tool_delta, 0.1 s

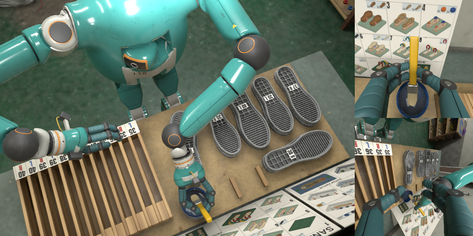R -198 811 265, 66 70 27, 64 -71 28, 36, tips 0 -27 146, 12 26 147, -12 26 147. L 50 950 101, 32 58 -75, -92 0 -39, 10, tips 0 13 145, 12 -15 146, -12 -14 146. Base. Camera 1118, -2 93 38, 100 2 0

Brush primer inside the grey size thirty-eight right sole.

R500500500500500500499t500500500i500500500m500500500 L480501517500500500490t500478489i500519492m500519492 B500500500
